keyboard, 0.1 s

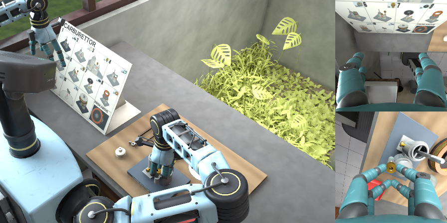R 25 942 711, 0 100 0, 32 0 95, 16, tips 19 -16 130, 19 16 131, -19 6 127, -19 -6 127. L -393 780 1077, 0 100 0, 73 0 -69, 112, tips 19 66 131, 19 -66 131, -19 -66 131, -19 66 131. Base. Camera 1054, 3 69 72, 100 -4 0

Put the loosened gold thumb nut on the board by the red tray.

R> d11 r5 s1 q2 x15
